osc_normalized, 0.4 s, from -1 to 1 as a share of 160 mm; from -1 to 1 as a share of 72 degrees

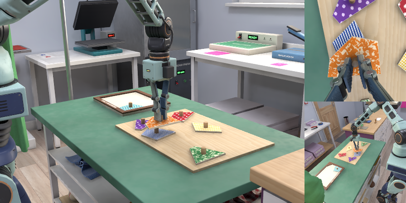R 522 -94 86, -1 1 -100, 99 15 -1, 13. Base. Camera -137 -1101 477, 51 81 -28, 84 -54 -4

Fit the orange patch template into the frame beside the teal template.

[0.000, 0.000, 0.000, 0.000, 0.000, 0.000, 1.00, -0.011, 0.322, -0.001]
